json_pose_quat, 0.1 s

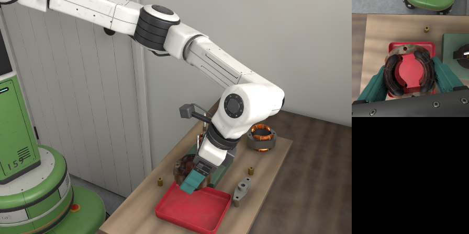R 834 83 125, -41 -20 -89, -44 90 0, 76. Camera 1235 -387 677, -58 61 -54, 74 68 -3
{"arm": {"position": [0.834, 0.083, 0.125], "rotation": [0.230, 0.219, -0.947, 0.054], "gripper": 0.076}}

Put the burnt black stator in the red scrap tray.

{"arm": {"position": [0.836, 0.080, 0.089], "rotation": [0.230, 0.153, -0.960, 0.038], "gripper": 0.066}}
